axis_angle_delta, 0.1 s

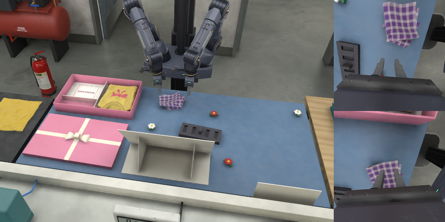R 421 -64 84, -2 11 -99, -99 -17 0, 28. L 468 116 133, 0 0 -100, -100 0 0, 28. Base. Camera 1776 214 1213, -72 -12 -69, -17 98 0

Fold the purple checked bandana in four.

right position: -0.7 0.3 -2.5; rotation: 0.69 0.15 0.70 2.1
left position: 0.0 0.0 0.0
base: 0.0 0.0 0.0
